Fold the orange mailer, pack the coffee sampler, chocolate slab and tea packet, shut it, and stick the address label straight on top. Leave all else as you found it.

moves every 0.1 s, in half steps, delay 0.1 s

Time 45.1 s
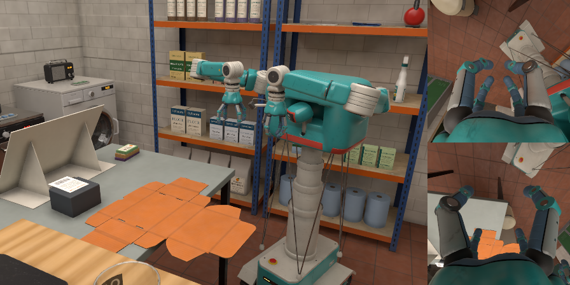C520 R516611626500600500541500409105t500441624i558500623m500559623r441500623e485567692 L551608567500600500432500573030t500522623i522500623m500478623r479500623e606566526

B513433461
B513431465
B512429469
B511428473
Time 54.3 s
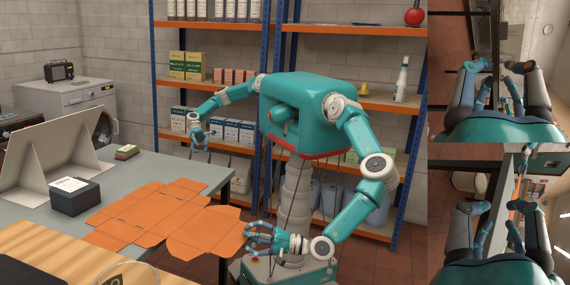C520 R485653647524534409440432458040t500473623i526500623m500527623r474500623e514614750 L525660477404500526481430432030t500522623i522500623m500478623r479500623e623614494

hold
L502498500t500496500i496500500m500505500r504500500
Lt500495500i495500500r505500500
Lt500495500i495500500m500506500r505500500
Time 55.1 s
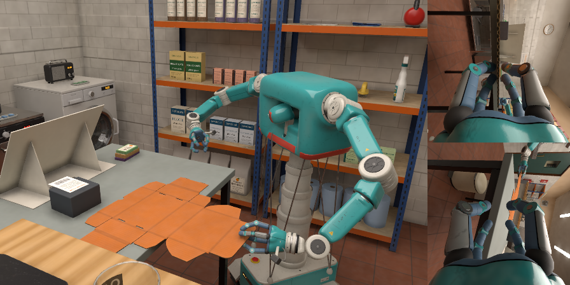C520 R485653647524534409440432458040t500473623i526500623m500527623r474500623e514614750 L523660478404500526481430432015t500515623i514500624m500486624r486500624e623614494

Lt500495500i494500499m500506499r506500499
Lt500495500i494500499m500507499r506500499
Lt500495497i490500495m500510495r509500495
Lt500483488i474500481m500526480r526500481
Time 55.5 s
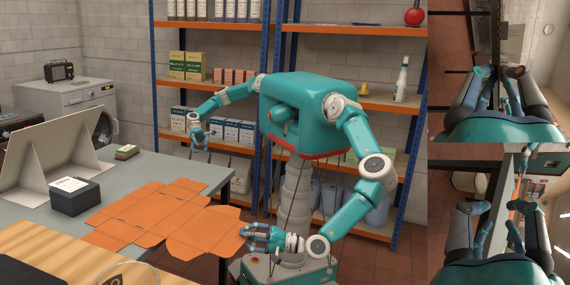C520 R485653647524534409440432458040t500473623i526500623m500527623r474500623e514614750 L523660478404500526481430432006t500510624i510500624m500490624r490500624e623614494

Lt500474478i463500465m500537463r537500465
Lt500472476i462500460m500538459r538500460
Lt500474477i463500461m500538460
hold
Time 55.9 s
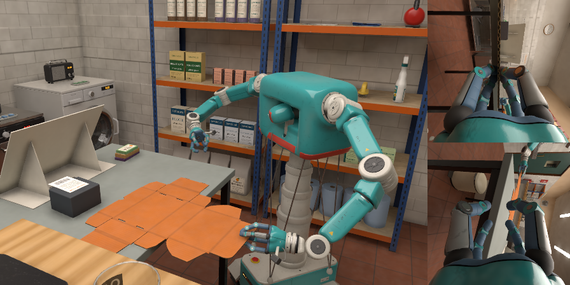C520 R485653647524534409440432458040t500473623i526500623m500527623r474500623e514614750 L523660478404500526481430432001t500507622i507500622m500493623r493500622e623614494

Lr537500461
Lt500475478
L506496503500502502500
R500498502 L526496518500514502500
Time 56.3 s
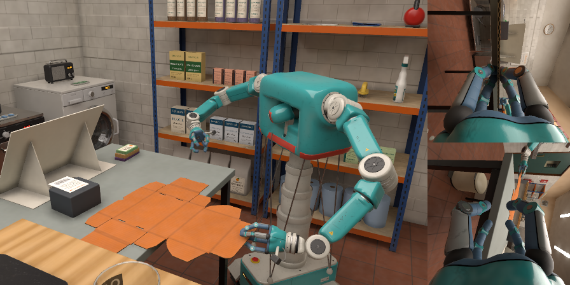C520 R485653647524534409440432458040t500473623i526500623m500527623r474500623e514614750 L523660478404500527481430432001t500507621i507500622m500493623r493500622e623614494

R499498504 L545498535500528500500
R499498504 L539498548500536500500
R499498504 L522496556500538502500e481492495
R497498504500502500500 L503496561500540502500
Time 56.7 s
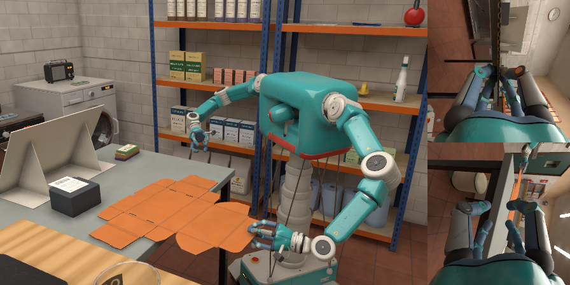C520 R484653647524534409440431458040t500473623i526500623m500527623r474500623e514614751 L531660487411500546467430437000t500507621i507500622m500493623r493500622e623612493

R497498504 L490496565500538502500
R499498504 L479496572500538502500
R499498506 L471498572500536500500
L465496572498534500500
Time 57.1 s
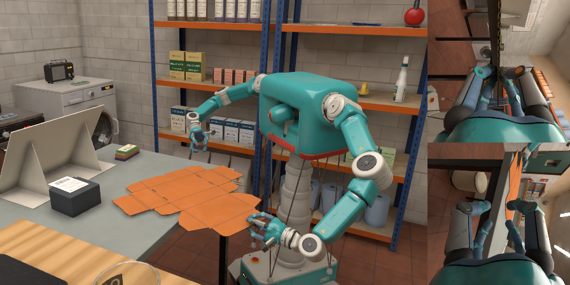C520 R484653648524534409440432459040t500473623i526500623m500527623r474500623e515614751 L529660500425500566453429447000t500507621i507500622m500493623r493500622e616613493

R499498504 L465496572498530500500
R499498504 L465496572500528502500
R499498504500502500500 L470498568500526502500
R500498502 L481498544500516500500t500475480
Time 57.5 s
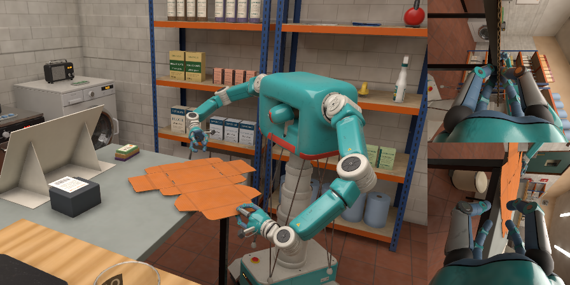C520 R483653649523534409440432459040t500473623i526500623m500527623r474500623e515614751 L522660517444500583441429461000t500507621i507500622m500493623r493500622e603616496

hold
L502496500
hold
hold
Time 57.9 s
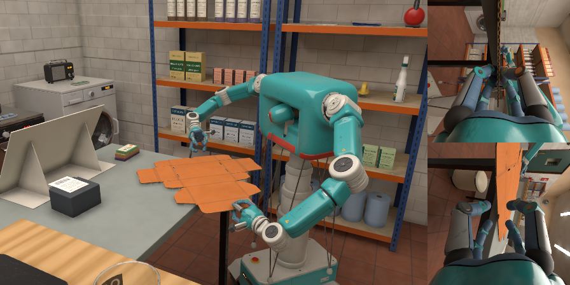C520 R483653649523534409440432459040t500473623i526500623m500527623r474500623e515614752 L520660521448500586439430463000t500507621i507500622m500493623r493500622e602616496

hold
Lt500486491i478500484m500523483r523500484
Lt500501500i499500500m500501500r501500500
Lt500501500i501500500m500499500r499500500
Lt500502500i502500500m500498500r497500500
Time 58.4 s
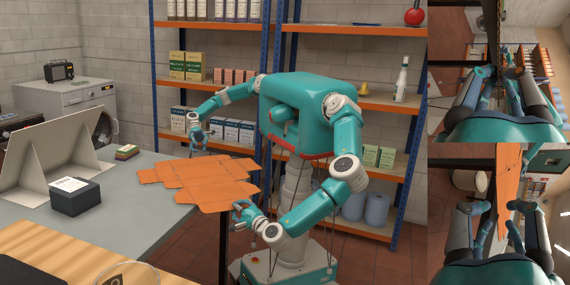C520 R483653649523534409440432459040t500473623i526500623m500527623r474500623e515614752 L520660521448500585439430463002t500508622i508500623m500492623r492500623e602616496

Lt500503499i503500499m500497499r497500499
Lt500508500i509500499m500491499r491500499
Lt500510501i510500500m500489500r490500500
Lt500507501m500492500r493500500
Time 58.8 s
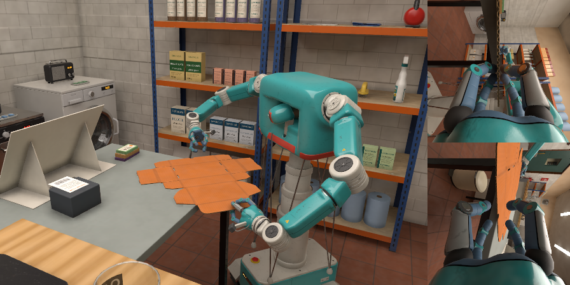C520 R483653649523534409440432459040t500473623i526500623m500527623r474500623e515614751 L520660521448500585439429463015t500515622i514500622m500486623r486500622e602616496

Lt500502501i503500501m500497501r497500501
hold
L506498487
L516498460500496500500e498496498
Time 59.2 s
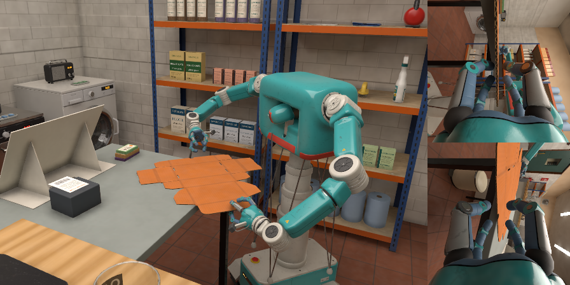C520 R483653649523534409440432459040t500473623i526500623m500527623r474500623e515614752 L521660520448500585439429463024t500519623i519500623m500481624r481500623e602616496

L523498441500492500500
L526498435500492500500
L523492443t500495500i495500500m500506500r505500500
L517478456498498500500
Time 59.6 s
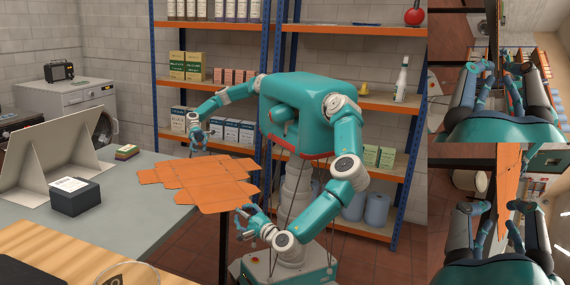C520 R483653649523534409440432459040t500473623i526500623m500527623r474500623e515614751 L525660508444500583441430460023t500518623i519500623m500481624r481500623e603616496

L508456477490500499500t500495500i495500500m500506500r505500500
L502432498483500493500t500495500i495500500m500507499r506500500
L495422519477500492500t500495500i495500500m500506499r506500500
L490434537477502492500t500495500i495500500m500506500r506500500
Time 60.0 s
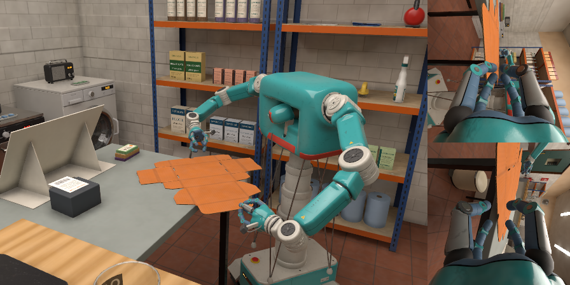C520 R483653649523534409440432459040t500473623i526500623m500527623r474500623e515614751 L526649505444509582439428467009t500512623i513500623m500489623r487500624e607608492

R500498502 L483454558477502491500t500495500i494500500m500505500r506500500
L476476581479502491500t500495500i494500500m500505500r506500500e507448493
L473490599479502491500t500495500i494500499m500505499r506500499
L470496605479502491500t500496498i493500497m500507497r507500497
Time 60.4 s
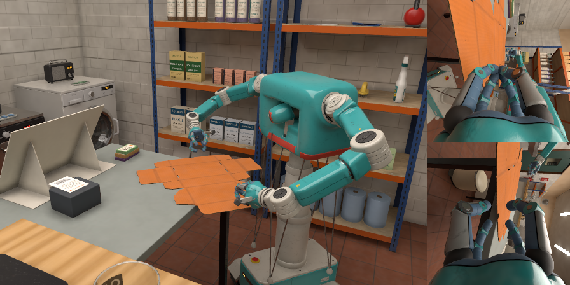C520 R483653649523534409440432459040t500473623i526500623m500527623r474500623e515614751 L521642519446526580434427480001t500507624i509500625m500493625r492500625e612594489

L470498603479502491500t500494497i491500496m500509496r510500495
L470498603479502491500i491500495m500509495
L470498603479502491500t500494497
L468498604479504491500
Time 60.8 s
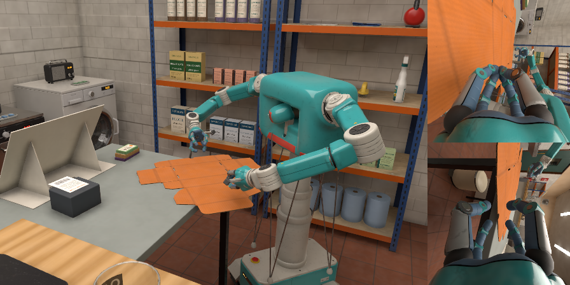C520 R483653649523534409440432459040t500473623i526500623m500527623r474500623e515614751 L515643541450542576429430492000t500506624i508500624m500494624r492500625e607588489

L468498604479504491500m500509496e416454518
L470498605479502491500e401440530
L470496603479502493500e392426546
R502498500 L470498603479502493500i492500496m500508495
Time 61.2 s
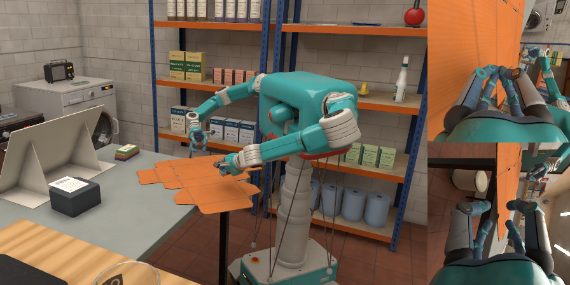C520 R483653649523534409440432459040t500473623i526500623m500527623r474500623e515614751 L508643566455558568424435505000t500506624i508500624m500494625r492500625e583575496

R502498498 L468498602479502491500t500495497r509500495
R503500496 L470498603479502491500
R509508481 L472502595481502493500m500508496
R516522458 L476510581483502493500
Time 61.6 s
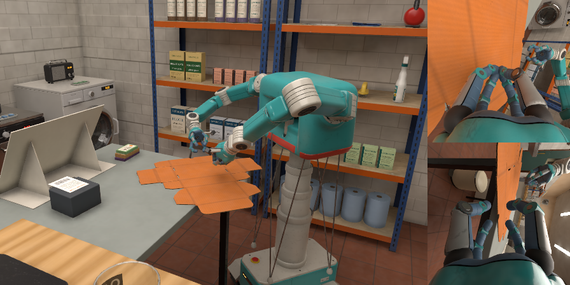C520 R483654648523534409440432459040t500473623i526500623m500527623r474500623e515614751 L502644586460568561421440515000t500506624i508500624m500494624r493500625e564562511

R523526443 L483530558487500494500r508500496
R520516444 L491556533492500497500m500508496
R520508448 L498564514
R520504450e480508473 L501552504i493500496
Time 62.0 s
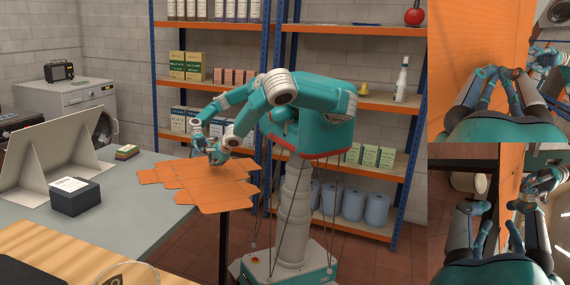C520 R487659637523534409439432459040t500473623i526500623m500527623r474500623e513620745 L499653596462574555419444520000t500506624i508500624m500494624r493500625e551558530

R518482458502500500500 L502530502
R512448472504498501500 L504520501t500495497m500506497
R508432475508498503500 Li494500497
R512430463508500503500 Lm500505497r508500495
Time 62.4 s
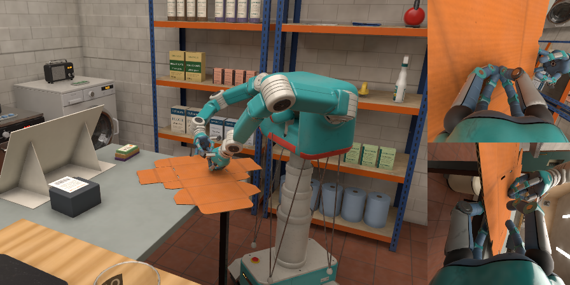C520 R490653629523537410440432457042t500472623i526500623m500527623r472500623e508618741 L498656597461574555420443520000t500507624i507500623m500496623r492500625e549563530

R519438444508500503500t500502500 Lt500496497i495500497
R525456431508500503500t500502500i499500500m500498500 Lm500504497r507500495
R527478427508498501500t500506498i494500498m500493498r507500498e449456436 Lr507500496
R527500427508498501500t500504499i501500500m500500499r501500500 Li496500498
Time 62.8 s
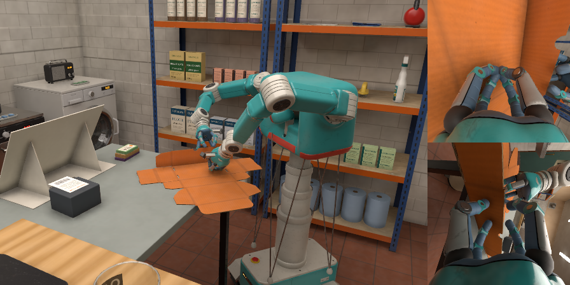C520 R494643618522543412442433453043t500470624i526500623m500526623r473500623e498606735 L498657597461574555420443520000t500507623i507500622m500495622r492500624e549563530

R521518440506500501500m500502500 Lm500503498
R514528462t500501501i503500501r497500501
R507524481502502500500t500499501 Li497500498
R502518488
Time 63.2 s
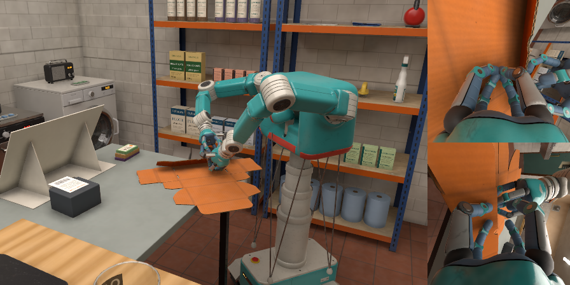C520 R498646609522546414443435450035t500478621i526500623m500526623r475500622e491602724 L498657596461574555420443520000t500507623i507500622m500495621r492500624e549563530

Rt500494503 Lm500502499r506500497
Rt500493504r496500502 Li497500499
Rt500491504 Li498500499
Rt500490504r495500502 Lt500497498
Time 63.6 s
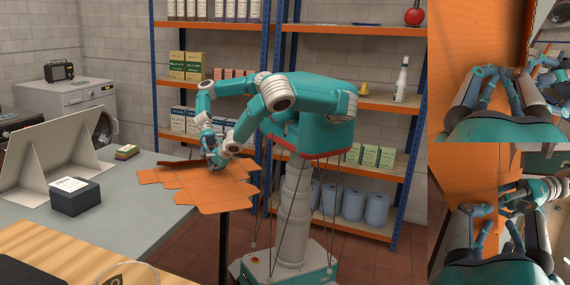C520 R498646609521547414443435450034t500479621i527500623m500526623r476500622e491601723 L498657596461574555420443520000t500507623i507500621m500495621r492500624e549563530

Rt500489505r494500502
R496502499498500498500t500488505 Lm500501499
R485482520494500497500t500486505r493500503
R477476545492502499500t500486504
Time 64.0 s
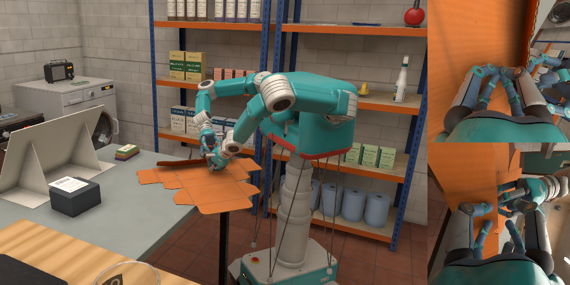C520 R497645609522547414442435450037t500476623i527500623m500526623r473500623e491601724 L498657596461574555420443520000t500507622i507500621m500495621r492500624e549563530

R474486567490502499500r501500500
R477492559500500500500t500508499i495500500m500495500r508500499 L504494499t500499499i501500500m500498500r504500497
R482484536516498504500t500512498r509500499 L505456497t500506500i508500502m500490502r495500499
R488472514523498508500t500512498i495500500m500495500r507500499e481422495 L504432486504500501500t500515501i516500502m500481502r486500500
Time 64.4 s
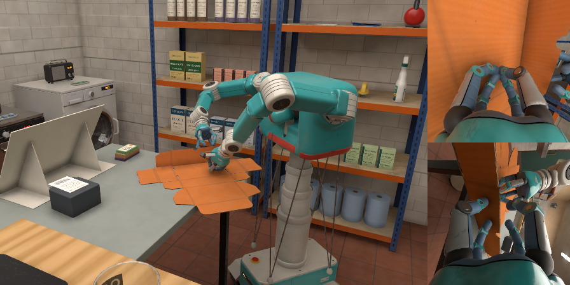C520 R492641621522548415443435449037t500473625i524500623m500523623r476500624e497601736 L499654596462575555419445520003t500508622i510500622m500492621r491500623e550560530

R493474509523500508500t500509498i495500500m500495500r507500499e482432487 L510438473506498503500t500516500i516500501m500480501r483500500
R495478509523498508500t500507499i495500500m500495500r506500499e486442486 L522466451509498505500t500511500i511500501m500487501r487500501
R493476507529498508500t500506500i495500500m500495500r505500500e485442480 L530484424515496510500t500504500i505500500m500494500r494500500
R492472501535498511500t500505500i495500500m500495500r505500500e481440465 L539494403521494511500i501500500m500499500
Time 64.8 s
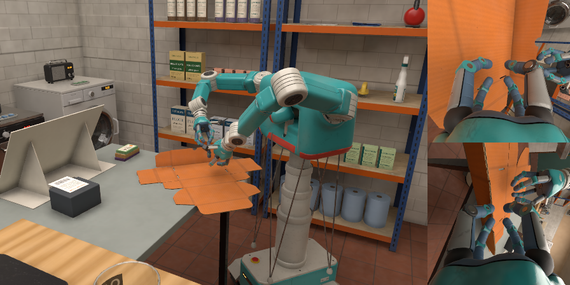C520 R490637624519564425447443438022t500483623i518500623m500518623r483500623e493586733 L502645586458569559421440514035t500523623i525500623m500475623r476500623e561559516

R495476491539498512500t500505500i495500500m500495500r505500500 L544498397523492511500i499500500m500501500r501500500
R497482479537498512500t500505500i495500500m500495500r505500500 L543500399520492513500t500499500m500502500
R499490465537498512500t500505500i495500500m500495500r505500500 L541500399520492513500i498500500
R505498452537498510500t500505500i495500500m500495500r505500500 L542500397521492511500m500502500r501500500
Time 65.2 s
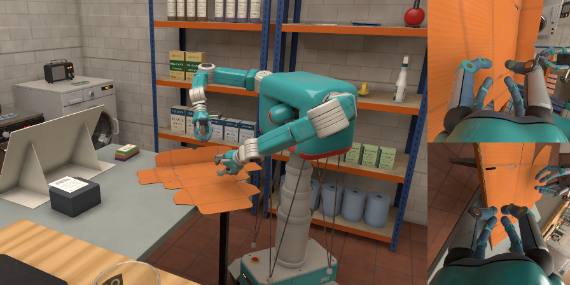C520 R488633621515581443451456425012t500488623i514500623m500513623r487500623e489578724 L510645567450557565426433502034t500523623i524500623m500476623r477500623e581573497

R509504443537496510500t500505500i494500500m500494500r505500500 L542502395521492511500
R507514440537496510500t500505500i494500500m500494500r506500500 L539502399520492513500e612562484
R506528444535498507500t500505500i494500500m500494500r506500500 L539500405520492513500r501500500
R506550458529500508500t500502498i496500498m500497498r503500498 L538500407519492511500m500501500
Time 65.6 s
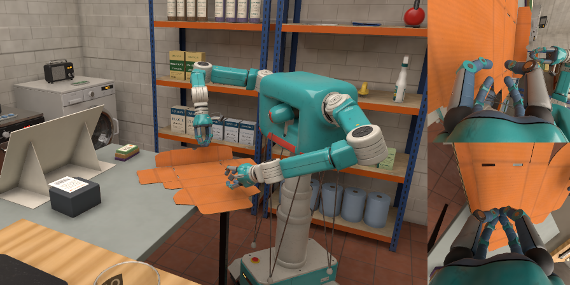C520 R489636609510594468455476414002t500493624i509500624m500508624r491500624e484573701 L518645544442542569432428487032t500523623i523500623m500477623r477500623e609590489

R506580477521500507500t500506497i491500496m500492496r509500496e503524428 L539502405519492511500t500499500i499500500e538518502
R503588492514500504500t500507497m500491496 L541502401520492513500e548526505
R502576498508500503500r509500496 L541502399520492513500e545530507
R504552501504500503500i492500496m500492496 L539510413519494511500
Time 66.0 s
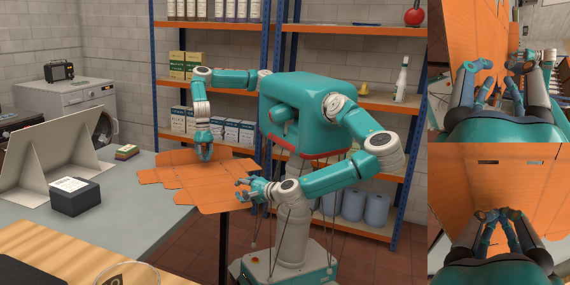C520 R490654605506598483455487411000t500494624i508500625m500507624r492500625e484579683 L527646520434525571440425471030t500522623i522500623m500478623r478500623e625597489

R502530500 L525518439517496509500
R502524502t500507496i489500494m500490494r510500495 L514544464515496506500
Rt500510494i485500491m500485491r515500492 L505572479515498506500
Rt500511494i483500490m500484491r516500491 L502594488517500507500
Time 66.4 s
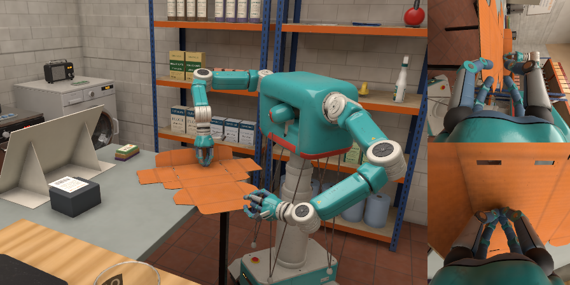C520 R490656605505598483456487411000t500495624i507500624m500506624r493500624e485580682 L531652511431514571445426462030t500522623i522500623m500478623r478500623e625603490

R502524502t500511494 L499606496519500507500
L495594507518500505500
L489566521512502504500
L478536541506508503500
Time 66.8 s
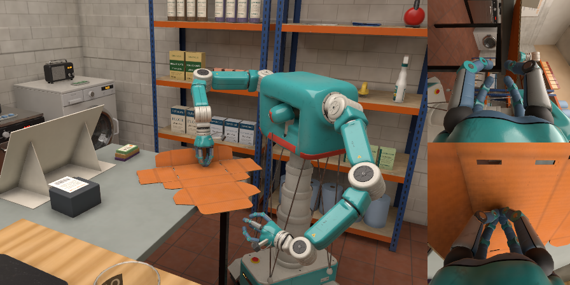C520 R490656605505598483456487411000t500495623i507500624m500506624r494500623e485580682 L530673512432501573449429452030t500522623i522500623m500478623r478500623e615626499

L465516572502514500500
L456504592500518498500e460508508
L453500600498520498500
L453496596498520500500
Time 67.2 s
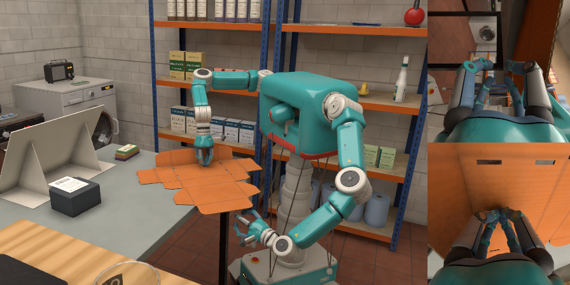C520 R490656605505598483456487411000t500495623i507500624m500506624r494500623e485580682 L522675530441500581443429458030t500522623i522500623m500478623r478500623e607629502

L458494591500516500500
L460486589500514500500
L462478593500512500500
L471460574t500499500i497500499m500502500r504500499
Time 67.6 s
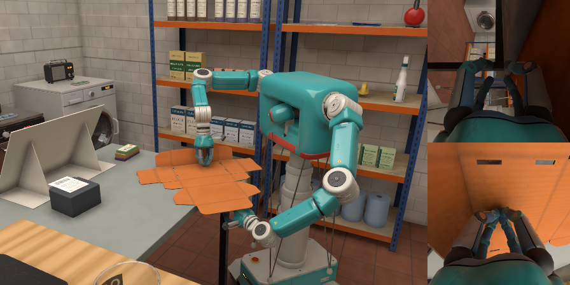C520 R490656605505598483456487411000t500495623i507500624m500506624r494500623e485580682 L515673548450500586439429465030t500522623i522500623m500478623r478500623e601631505

L486438536500500500500t500493497i489500495m500510496r512500495e508470477
L497424506500496498500t500498499i496500499m500503499r504500498
L498426500500494498500t500493497i490500496m500510496r510500496
L495432509500494500500t500485492i480500488m500521488r520500488
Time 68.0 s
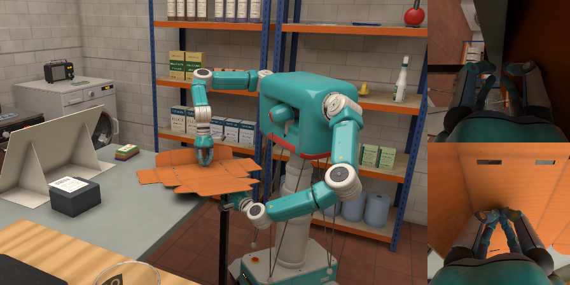C520 R490656605505598483456487411000t500495623i507500624m500506624r494500623e485580682 L513661556450500586439429464021t500518621i516500621m500483621r486500620e601626501

L490440527500496500500t500476484i468500475m500532475r531500475
L480452550494496497500t500478485i472500476m500529476r528500476
L473466571483496493500t500483488i476500480m500526479r524500479
L473476571475496490500t500488492i481500486m500520486r519500486
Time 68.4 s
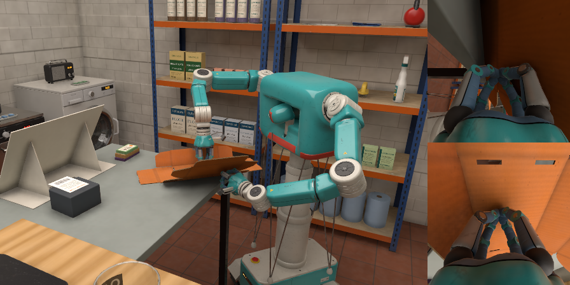C520 R490656605505598483456487411000t500495623i507500624m500506624r494500623e485580682 L509649565446506584439428466000t500507617i505500616m500493616r496500616e601619498

L480482556471498490500t500484489i476500481m500525480r523500481
L486486540467498489500t500488492i481500486m500520486r518500486
L489488533467498489500t500493496i488500493m500513492r511500493
L489488531468500487500t500499499i496500498m500505497r504500498
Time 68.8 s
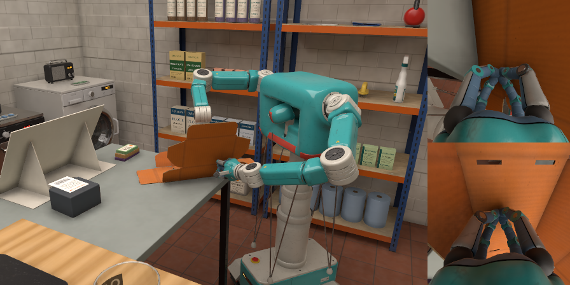C520 R490656605505598483456487411000t500495623i507500624m500506624r494500623e485580682 L506646574446525580435427479001t500507618i505500617m500493617r496500617e593609496

L487490530468500487500t500505502i505500503m500496502r495500503
L487492530466500487500t500501501i500500501m500501500r499500501
L487494532464502486500t500489494i484500489m500517488r515500489
L485498534462502484500t500479484i471500473m500530473r528500474
